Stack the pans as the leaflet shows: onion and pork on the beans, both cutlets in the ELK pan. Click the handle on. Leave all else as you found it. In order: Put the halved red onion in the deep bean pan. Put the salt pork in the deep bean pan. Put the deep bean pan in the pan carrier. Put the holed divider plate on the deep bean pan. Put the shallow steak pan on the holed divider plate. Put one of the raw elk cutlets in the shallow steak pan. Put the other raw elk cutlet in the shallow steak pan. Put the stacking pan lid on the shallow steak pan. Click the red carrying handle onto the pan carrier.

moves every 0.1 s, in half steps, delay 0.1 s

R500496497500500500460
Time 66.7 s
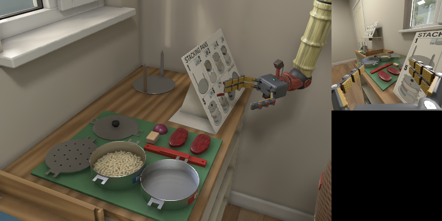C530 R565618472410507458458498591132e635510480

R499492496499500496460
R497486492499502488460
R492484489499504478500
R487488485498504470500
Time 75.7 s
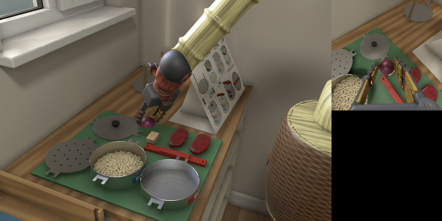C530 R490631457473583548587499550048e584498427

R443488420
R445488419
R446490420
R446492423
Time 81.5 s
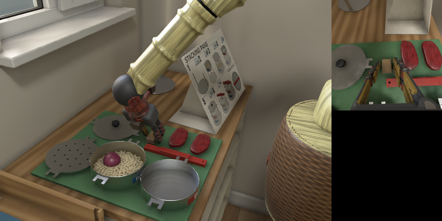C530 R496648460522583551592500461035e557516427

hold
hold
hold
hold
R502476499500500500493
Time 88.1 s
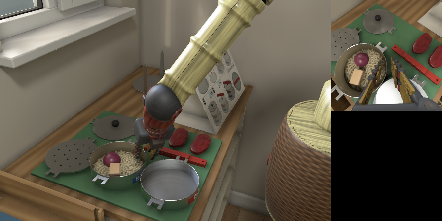C530 R491643427482587547594500535025e572505413

hold
hold
hold
hold
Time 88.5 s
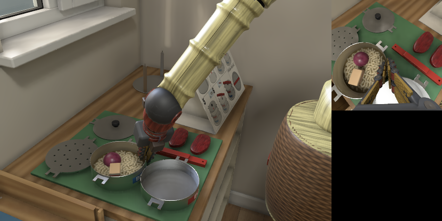C530 R491644427483587547593500535003e572505413

hold
hold
R503474500
R502450503
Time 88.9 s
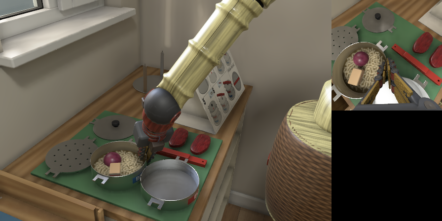C530 R491644427484587547593498536003e572505413

R499416513
R504396527
R504392544
R503404564
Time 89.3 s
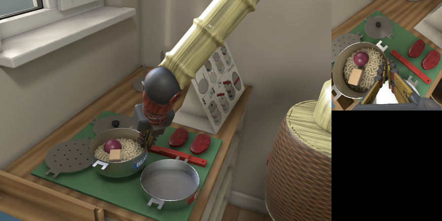C530 R491630430484587547593498536003e578497416

R501422580
R501436592
R504450600
R504458603
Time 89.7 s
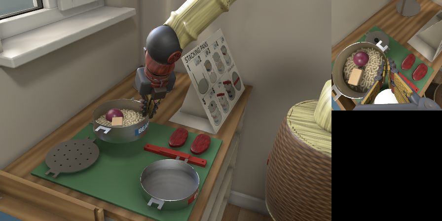C530 R492615446484587546593498536003e585488423

R505468604
R504472605
R505476607499500506500
R507478607
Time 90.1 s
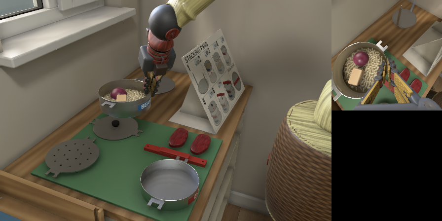C530 R492608472484587546593498536003e588484433

R510476608
R512476607
R512476607
R512476607
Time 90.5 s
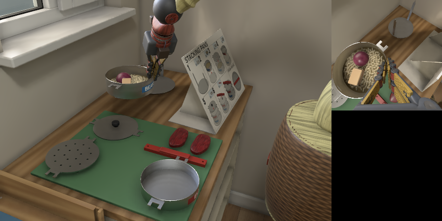C530 R494606492484588545593499536003e589483439

R516476606502502506500
R518476605
R521474605
R521474605
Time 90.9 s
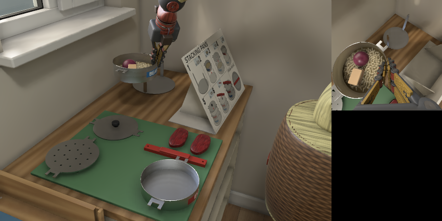C530 R497603515483587545594500535003e589482448

R523476606501500504500
R525476605e496510547
R527476604e497512548
R528476602e497512548
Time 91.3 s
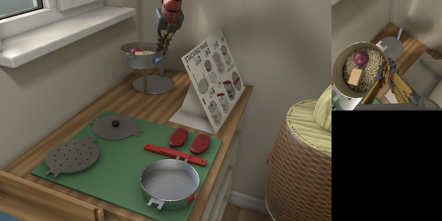C530 R502599541483588545593500536003e588483459

R530476601499500506500e499514550
R532480600e498518553
R530484601e495520555
R529496600e490524561
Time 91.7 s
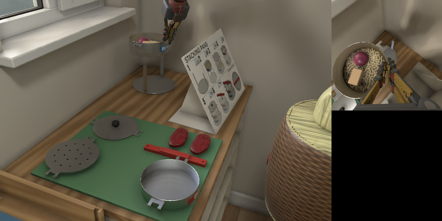C530 R507596561482588544593501536003e589485467

R525522588
R520544567
R513548535
R504534509
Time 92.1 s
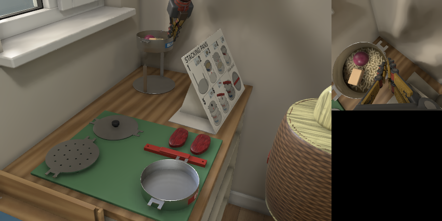C530 R513602580482588544594501535003e587491479

R501514494
hold
R499492496
R499494496499502506500
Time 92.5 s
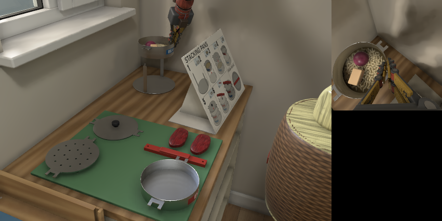C530 R513608582482588545593501536003e586494481

hold
R499492496499500506500
hold
hold
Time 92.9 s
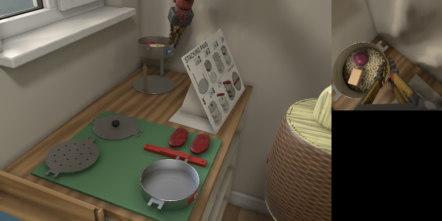C530 R513608582481588545594502535003e586494481

R502492496
hold
R501492494498500504500
R500492493
hold
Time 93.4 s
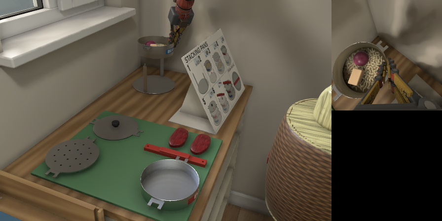C530 R513608582481588544594503535003e586493481

hold
hold
R494504495502498503500
R490520493504496502500
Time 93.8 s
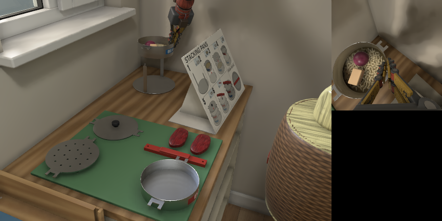C530 R513608582481588544594503535003e586493481

R493536493503496500500
R495542493501498502500
R498544494
R499538496
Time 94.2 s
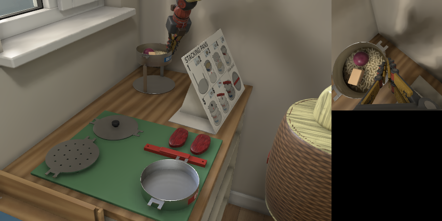C530 R511619581482587546593500537003e582499483

R500532497
R502528496
R501530494
R501538494
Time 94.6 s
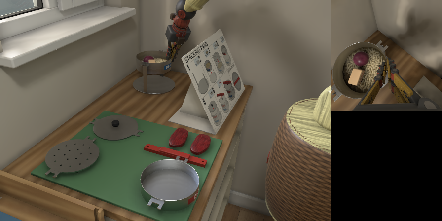C530 R511627582481587546593501537003e581503485

R499552496
R498560497
R498550497
R499538496
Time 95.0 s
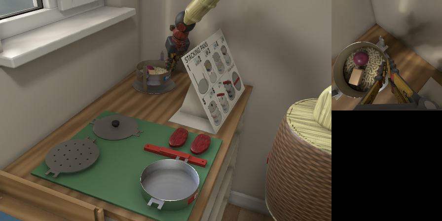C530 R511639581481587546593500537003e578509488

R499526496
R499514496
R499502496
hold
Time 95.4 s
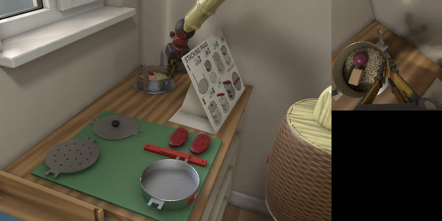C530 R511645581481587545593501537003e577514490

R500500497
hold
R500504497503500498516
R500502497
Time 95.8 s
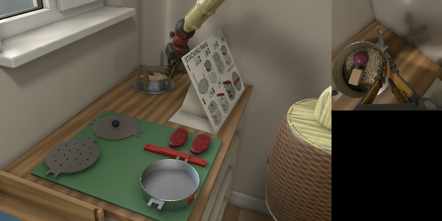C530 R511645581481587545593501537003e577514490

hold
hold
R502498496
hold
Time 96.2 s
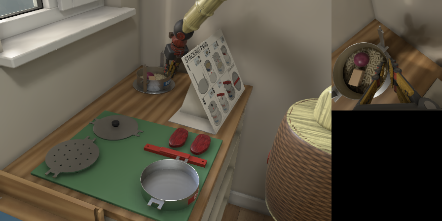C530 R511645581482587546593499537021e576515490

hold
hold
hold
hold
R502474496501500502500
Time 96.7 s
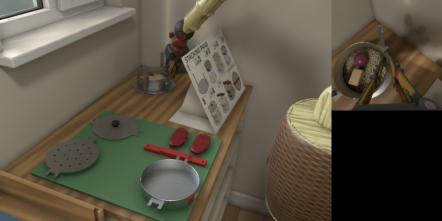C530 R511645581482587546593500537022e576515490

R501448494504500502530
R497418492511496505500
R496406483515492507500
R490402475519484509500
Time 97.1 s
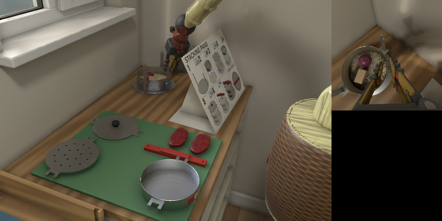C530 R511636581480585549592500538022e579509486

R484414467519476509500
R476426456519472509500
R471432445517470510500
R464442428511466509500
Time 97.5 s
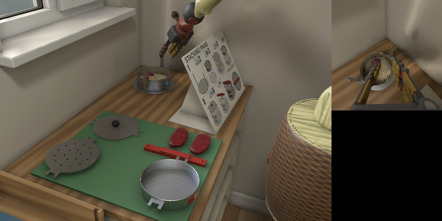C530 R507617574465575556585500553044e589501474

R457452415506464505500
R454470410500466500500
R452484409495466496500
R453496406493464493500
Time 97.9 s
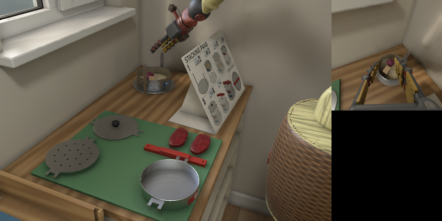C530 R497607555448571548567499574052e591488466

R453506403493464490500
R455512402492464489500
R455516402492464489500
R458522402492464489500e457496501
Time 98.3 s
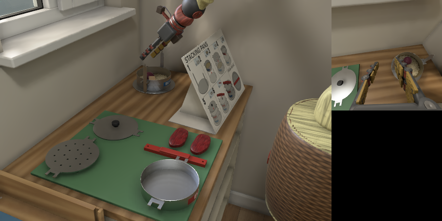C530 R487607537443576532548499588052e584479468

R459524404494466487500
R459522407495466486500
R458522410495466486500
R459522411496466483500
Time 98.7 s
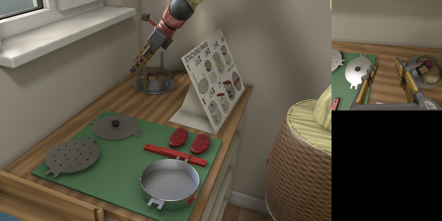C530 R476612515445583513521499598052e574478465

R460518413497466485500
R459518414498466484500
R460518413498466484500
R459516414501466484500
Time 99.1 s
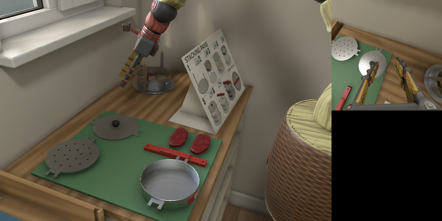C530 R467617495455589499496499600052e565482461

R459516414501466484500
R459516414502468486500
R462516415504468485500
R462516415504468485500
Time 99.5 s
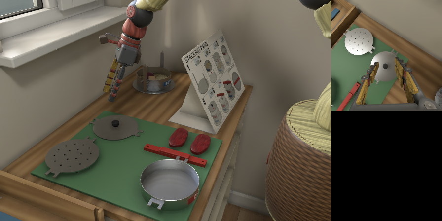C530 R458621479466594491474500597052e557486456

R460514416505468487500
R460516416506466488500
R460516413506466488500
R460516413508466487500
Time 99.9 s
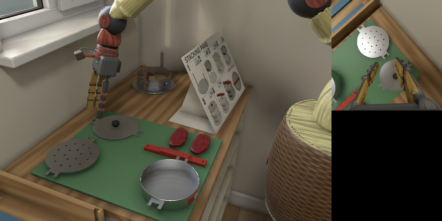C530 R449625460480597489451500587052e547495448

R459514414509468489500
R458516412509468491500
R459516411507466493500
R459516411508466494500
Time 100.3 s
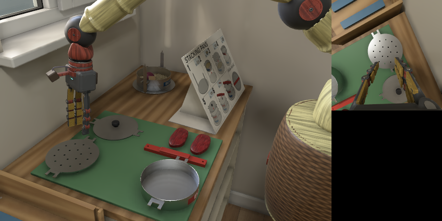C530 R440630441491599492431500572052e537506438

R458516412508466494500
R459520414508466494500
R462522419508468497500
R476524441504476499500
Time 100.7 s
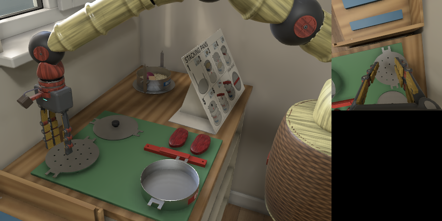C530 R429635420500600498413501549052e526525423

R488522469503484500500
R497512490501492502500
R502502499
R503496500
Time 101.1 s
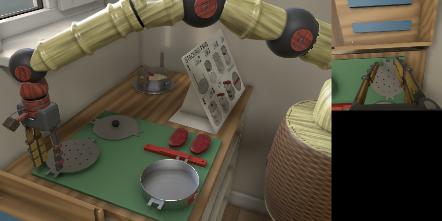C530 R426640413501600500408500540052e524531420

hold
hold
hold
hold
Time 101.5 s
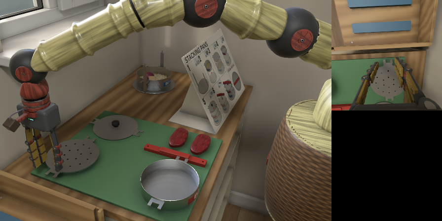C530 R425640413500600500408500540052e524531420

R504496502500498500500
hold
R504496502500500500500
hold
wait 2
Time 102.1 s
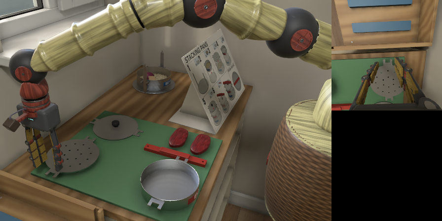C530 R425640413500600500408500539052e524531420

hold
R506496501
R507496503
hold
R504494502
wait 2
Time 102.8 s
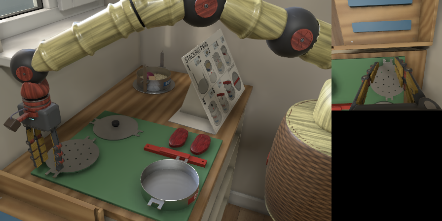C530 R426640414500600500408500539052e525531420

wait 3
R501510502
R498526501
R499536498
R499534498498500501460
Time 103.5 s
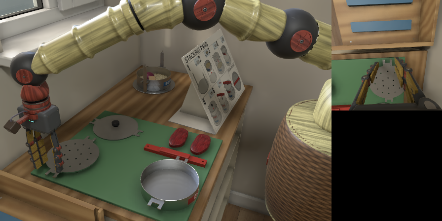C530 R425644414500600500408500539052e523535420

R500524500498500501460
R504516502500500500460
R506504501
R504498499
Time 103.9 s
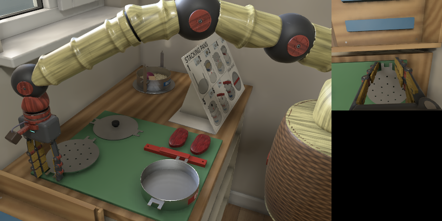C530 R424650413501600500408501539052e522539420

R503496500500500503460
R503496500501500502460
R506496501500500500464
hold
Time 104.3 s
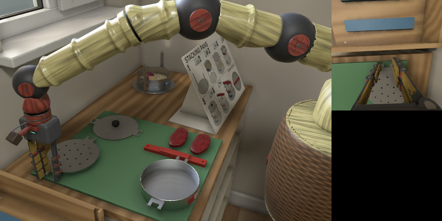C530 R424650413500600500408500539035e522538420

hold
hold
hold
R507476500
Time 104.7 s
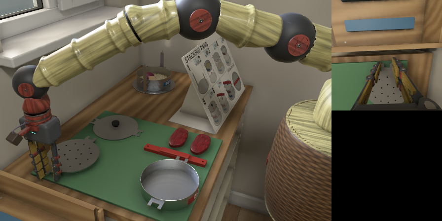C530 R424650413500600500408500539035e522538420

R513454498
R517430496
R523420494
R521414492
